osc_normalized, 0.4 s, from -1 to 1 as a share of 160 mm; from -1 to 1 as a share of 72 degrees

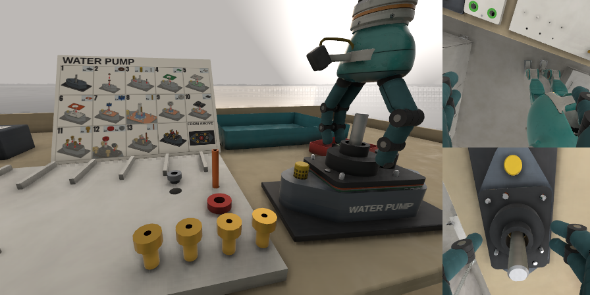R 328 -346 106, -1 -3 -100, 92 -40 0, 79, tips 0 -49 145, 12 47 147, -12 47 147. L 344 275 398, 0 0 -100, 0 -100 0, 126, tips 0 75 145, 12 -74 147, -12 -74 147. Base. Head -29 18. Camera 190 -45 187, 83 -45 -31, -48 -88 0

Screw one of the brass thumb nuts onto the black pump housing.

[-0.003, -0.001, 0.032, 0.000, 0.000, 0.000, -0.26, 0.000, 0.000, 0.000, 0.000, 0.000, 0.000, 0.000, 0.000, 0.000, 0.000, 0.000, 0.000, 0.000, 0.000, 0.000, -1.00, 0.000, 0.000, 0.000, 0.000, 0.000, 0.000, 0.000, 0.000, 0.000, 0.000, 0.000, 0.000, 0.000, 0.000]
